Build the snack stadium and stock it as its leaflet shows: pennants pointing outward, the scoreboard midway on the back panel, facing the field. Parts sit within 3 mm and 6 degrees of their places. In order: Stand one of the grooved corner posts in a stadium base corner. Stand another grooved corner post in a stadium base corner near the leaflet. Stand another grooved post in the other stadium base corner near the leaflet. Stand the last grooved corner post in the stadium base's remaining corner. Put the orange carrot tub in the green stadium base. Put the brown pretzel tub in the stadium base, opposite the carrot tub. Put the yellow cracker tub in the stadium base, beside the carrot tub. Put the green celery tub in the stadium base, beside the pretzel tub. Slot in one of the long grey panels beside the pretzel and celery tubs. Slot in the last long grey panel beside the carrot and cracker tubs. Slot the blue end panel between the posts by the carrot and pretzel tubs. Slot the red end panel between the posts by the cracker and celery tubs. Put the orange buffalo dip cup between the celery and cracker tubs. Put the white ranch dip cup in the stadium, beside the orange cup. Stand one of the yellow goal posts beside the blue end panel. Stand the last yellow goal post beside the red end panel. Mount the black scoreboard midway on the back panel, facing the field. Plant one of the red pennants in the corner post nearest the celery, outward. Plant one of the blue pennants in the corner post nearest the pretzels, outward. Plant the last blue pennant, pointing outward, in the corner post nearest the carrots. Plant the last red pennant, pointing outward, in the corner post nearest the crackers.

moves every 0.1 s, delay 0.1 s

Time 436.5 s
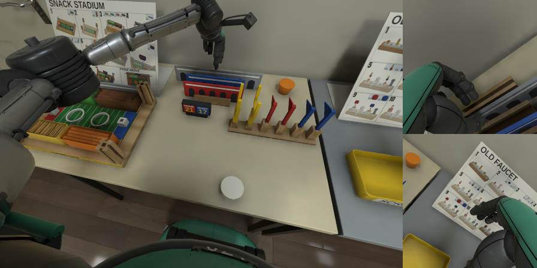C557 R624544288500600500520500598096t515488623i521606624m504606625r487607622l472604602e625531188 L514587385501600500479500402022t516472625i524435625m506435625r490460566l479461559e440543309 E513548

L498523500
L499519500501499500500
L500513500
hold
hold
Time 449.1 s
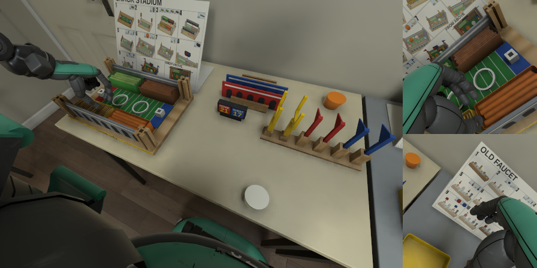C556 R634545259500600500542500591096t515488623i521606624m504606625r487607622l472604602e613531161 L430579337501600493452494412022t515472624i524434626m506435625r490460566l479461559e380525247 E526548

L556501515501499500500
L555500515502499499500
L555501514502499499500
L555500514
L556501515502499500500
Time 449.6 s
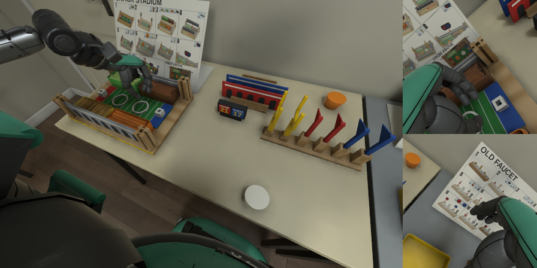C556 R634545259500600500542500591096t515488623i521606624m504606625r487607622l472604602e613531161 L459580345501600494453496412022t515472624i524434626m506435625r490460566l479461559e383528274 E526548

L556500515
L555500515502499500500
L555501514
L555501514502499499500e539507546
L555500515e542505542
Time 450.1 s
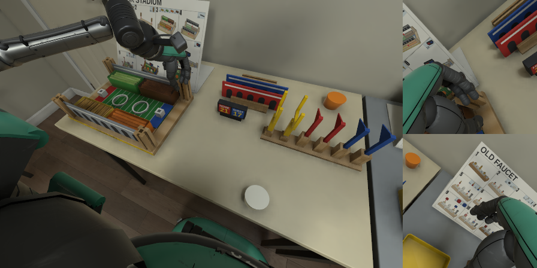C556 R634545259501600500542500591096t515488623i521606624m504606625r487607622l472604602e613531161 L487580353501600496455497411022t515472624i524435626m506435625r490460566l479461559e399533300 E526548

L554499515502499500500
L555501514502499500500
L555501514
L555501515502499499500
L554500515
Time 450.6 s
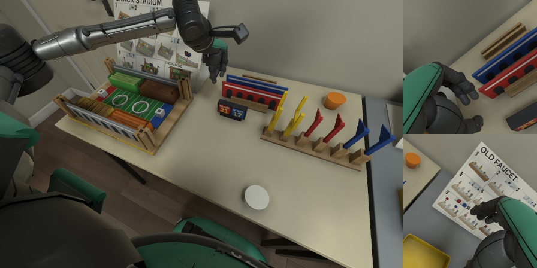C556 R634545259500600500542500591096t515488623i521606624m504606625r487607622l472604602e613531161 L515580361501600498456499410022t515472624i524435626m506435625r490460566l479461559e424537317 E526548

L554501515502499500500
L553502514502499500500e553500512
L549506513e550500508
L534513510502499499500e534504503
L516520505e517508500
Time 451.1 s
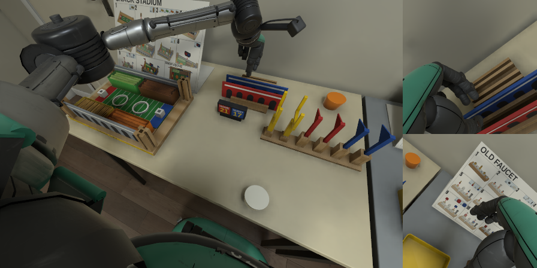C556 R634545259500600500542500591096t515488623i521606624m504606625r487607622l472604602e613531161 L542582368501600500457500410022t515472624i524435626m506435625r490460566l479461559e449538323 E526548

L504515503
hold
hold
L499500500500500500500
L500501500
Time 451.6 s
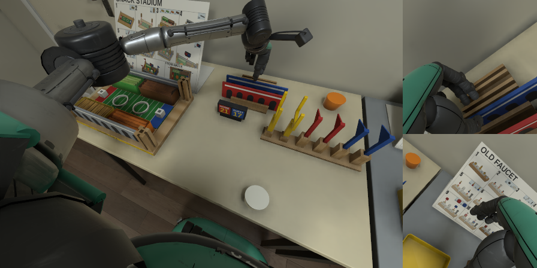C556 R634545259500600500542500591096t515488623i521606624m504606625r487607622l472604602e613531161 L545587369502600501458502409022t515472624i524435626m506435625r490460566l479461559e451540323 E526548

L500509500499500501500
L500517500498500501500
L500521500
L500519500
L499513500
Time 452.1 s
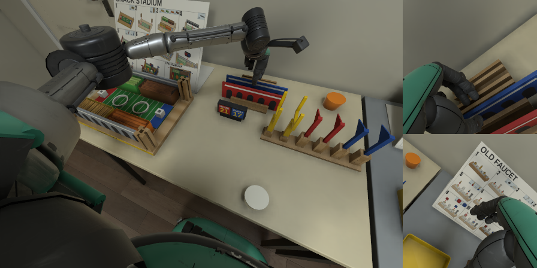C556 R634545259500600500542500591096t515488623i521606624m504606625r487607622l472604602e613531161 L545593369501600499458499409022t515472624i524435626m506435625r490460566l479461559e452542322 E526548

hold
hold
hold
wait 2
Lt500495501i498504500m499505499
Li498506498m499506497
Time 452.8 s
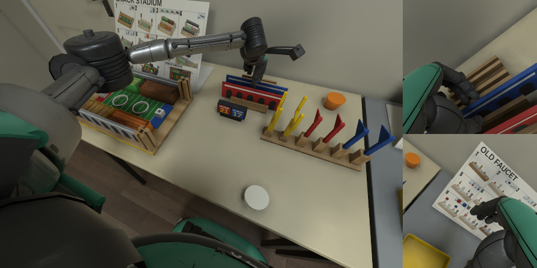C556 R634545259500600500542500591096t515488623i521606624m504606625r487607622l472604602e613531161 L544596369501600499458499409022t515472624i524435626m506435625r490460566l479461559e452544322 E526548

Lt500494500i498506498m499506498
Lt501491499i499506498m499505498
Lt501490498i499505499m499504499
Li500504499m499505499
Lt501493498i500505498m500505498
